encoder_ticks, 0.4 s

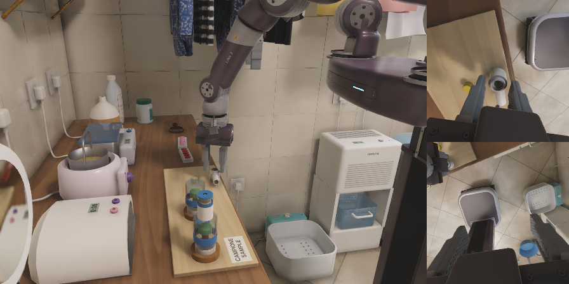R joints 11 2 17 126 0 34 -11, 330 -242 1120, 0 0 -100, 0 -100 0, 94. L joints -35 63 25 60 1 31 -71, 447 -85 854, 0 -1 -100, -97 26 0, 36. Torso joints 827. Camera 475 720 1236, -3 -93 -36, -100 3 1
2173,2071,2242,3486,2046,2440,1925,94,1649,2768,2334,2732,2058,2405,1246,36,827

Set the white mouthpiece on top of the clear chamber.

2173,2071,2242,3486,2046,2440,1925,94,1649,2773,2334,2728,2057,2403,1246,36,827
